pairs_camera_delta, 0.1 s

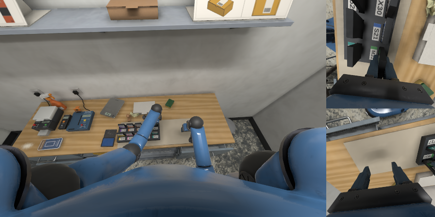R 178 161 815, -3 36 93, -100 4 -5, 62. L -70 124 930, -12 54 83, -7 -84 53, 18. Base. Camera 947, 0 -54 -84

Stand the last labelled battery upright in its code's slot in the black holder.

R: position x=+0 y=+0 z=+0 | L: position x=+3 y=+1 z=+1 grip=-4 | base forward=+0 left=+0 turn_left=+0.0
